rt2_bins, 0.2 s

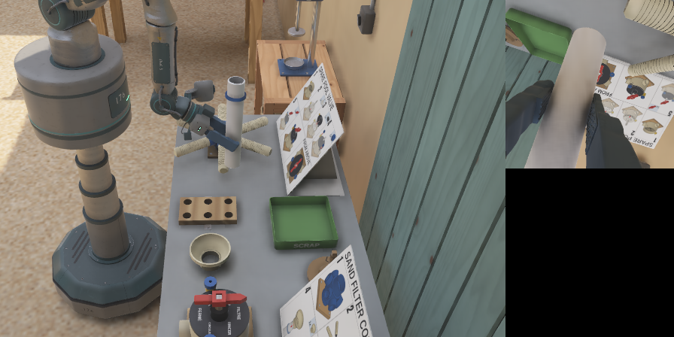R 586 -97 209, 82 19 -53, -26 96 -5, 49. Base. Camera 899 -1351 1192, -15 74 -65, 97 22 3

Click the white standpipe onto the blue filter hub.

0 105 160 134 130 126 154 143 128 128 128
